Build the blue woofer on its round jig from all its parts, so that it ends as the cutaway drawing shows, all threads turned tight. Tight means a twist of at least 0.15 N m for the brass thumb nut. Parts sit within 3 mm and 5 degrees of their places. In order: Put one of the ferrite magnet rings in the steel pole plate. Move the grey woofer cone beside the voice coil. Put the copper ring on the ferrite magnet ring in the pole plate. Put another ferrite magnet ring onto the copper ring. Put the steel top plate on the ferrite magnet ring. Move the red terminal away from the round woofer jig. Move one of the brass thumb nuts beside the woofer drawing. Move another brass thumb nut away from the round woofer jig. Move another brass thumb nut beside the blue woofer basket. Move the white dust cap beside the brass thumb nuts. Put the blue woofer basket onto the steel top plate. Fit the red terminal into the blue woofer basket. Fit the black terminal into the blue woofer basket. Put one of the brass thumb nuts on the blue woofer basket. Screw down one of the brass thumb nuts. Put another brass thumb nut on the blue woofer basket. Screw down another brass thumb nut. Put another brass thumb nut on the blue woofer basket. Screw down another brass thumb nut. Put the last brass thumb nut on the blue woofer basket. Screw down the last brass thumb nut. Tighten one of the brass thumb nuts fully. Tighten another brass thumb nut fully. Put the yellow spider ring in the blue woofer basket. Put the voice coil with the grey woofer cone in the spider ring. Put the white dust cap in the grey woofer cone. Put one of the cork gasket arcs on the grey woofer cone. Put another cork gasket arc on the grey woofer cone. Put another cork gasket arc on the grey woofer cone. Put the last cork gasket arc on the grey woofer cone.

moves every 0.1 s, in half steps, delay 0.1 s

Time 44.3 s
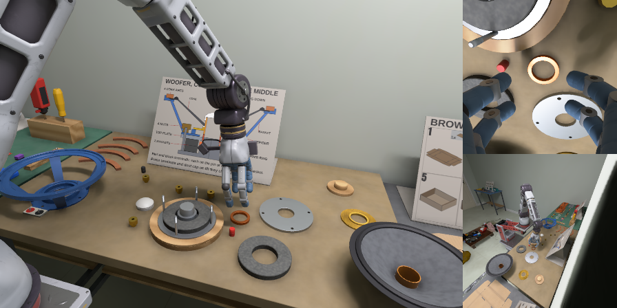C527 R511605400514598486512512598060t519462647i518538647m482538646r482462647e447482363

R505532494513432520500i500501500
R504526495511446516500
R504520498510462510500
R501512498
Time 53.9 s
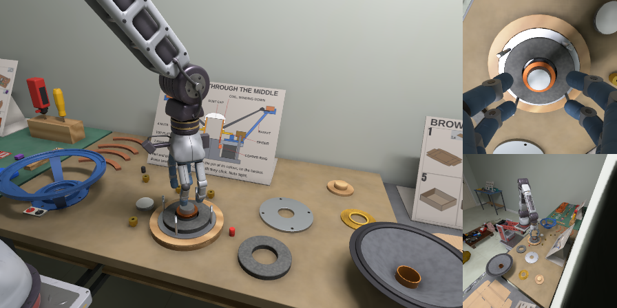C527 R479598392500600499457501590056t518464647i518536646m482537646r482463647e428470348

R513500492t500498500i500502500m500501500r500499500
R530500483t500495500i500505500m500505500r500495500
R557500468t500492500i500508500m500508500r500492500
R579500454t500490500i500510500m500511500r500489500
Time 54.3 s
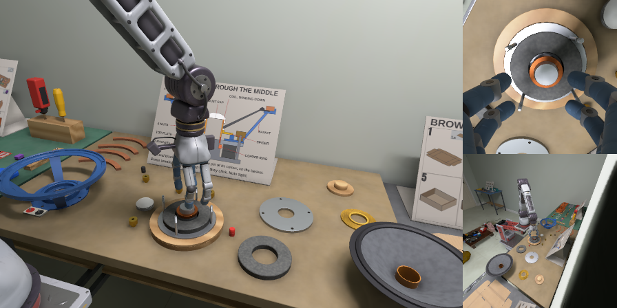C527 R483598390500600499457500590063t518461647i518539647m482539647r482461647e429470347

R591500445t500489500i500511500m500511500r500489500
R592500447501502498500t500489500i500512500m500511500r500489500
R578502456t500489500i500512500m500511500r500489500
R563504462t500489500i500512500m500512500r500488500
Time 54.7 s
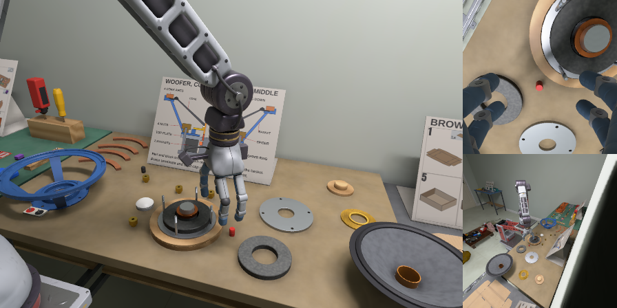C527 R501597379500600500458500591090t518447647i518553647m482552647r482447647e438472346

R563518462t500489500i500511500m500512500r500488500
R572534457t500488500i500511500m500511500r500489500
R575550456t500491500i500511500m500511500r500489499
R570556460t500493500i500508500m500508500r500492500
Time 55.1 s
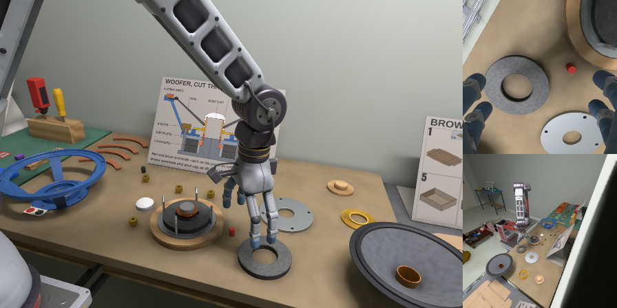C527 R515602371500600500458500591121t518431647i518568647m482568647r482432647e448476345

R548552473r500496500
R522538487r500499500
R505520496501502498500
hold
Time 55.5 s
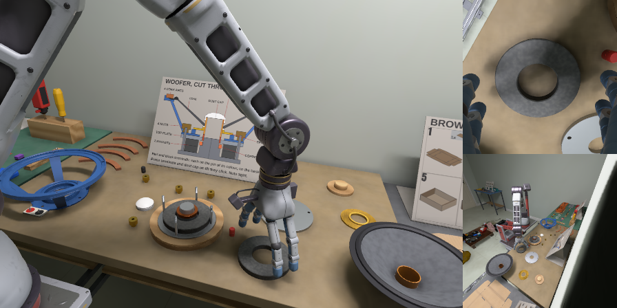C527 R524612366500600500458500591126t518426647i518574647m482574647r482426647e460483345

R500500500500500500500
hold
hold
R498516499
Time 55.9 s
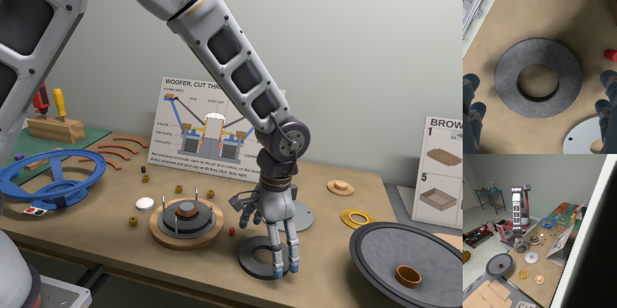C527 R524612366500600500458500591126t518426647i518574647m482574647r482426647e460483345

R497530498
R497534498
R498528499
R500516500498500499500
